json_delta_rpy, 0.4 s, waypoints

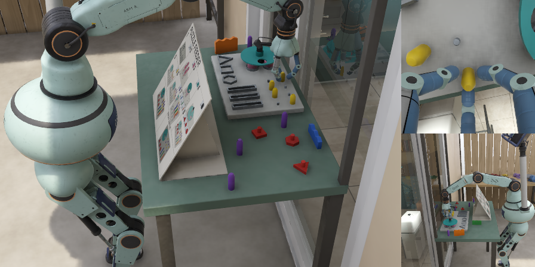R 646 122 46, 0 -1 -100, 73 68 -1, 26, tips 0 -21 146, 18 11 146, -18 11 146. Base. Camera 219 -1295 978, 7 77 -63, 99 -12 -3

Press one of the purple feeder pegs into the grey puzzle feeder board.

{"arm": {"position": {"x": -3.4, "y": 17.4, "z": 35.2}, "rotation": {"roll": 0.2, "pitch": -0.7, "yaw": 0.0}, "grip": 0.21, "thumb": {"thumb_x": 0.0, "thumb_y": -2.0, "thumb_z": 0.0}, "index": {"index_x": 2.2, "index_y": 0.8, "index_z": 0.0}, "middle": {"middle_x": -2.0, "middle_y": 1.0, "middle_z": 0.0}}, "base": {"forward": -0.1, "left": 0.1, "turn_left": 0.0}}
